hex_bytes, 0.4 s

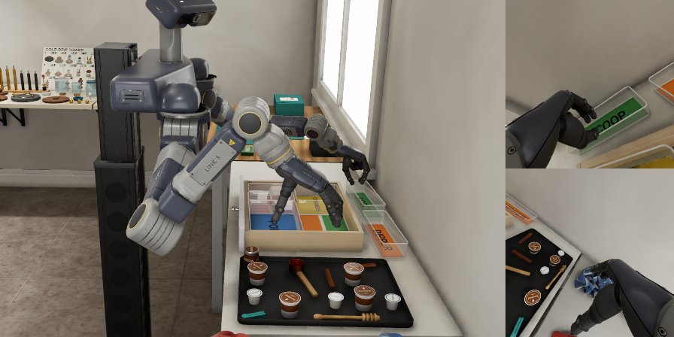R 116 462 1040, 0 100 0, 100 0 2, 96, tips 15 -12 123, 21 106 124, 4 106 125, -13 107 122, -28 104 102. L 368 659 1797, 18 98 2, -98 18 -11, 16, tips 15 -31 124, 24 -62 126, 7 -62 125, -10 -40 66, -22 -39 59. Base. Camera 1531, 1 33 94, 100 -2 0

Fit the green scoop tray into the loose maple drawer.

80080080080080080000080080080080080080080080080080080080080080080080384E95E800800800D68800800800800800800800800800800800800800800800800800800
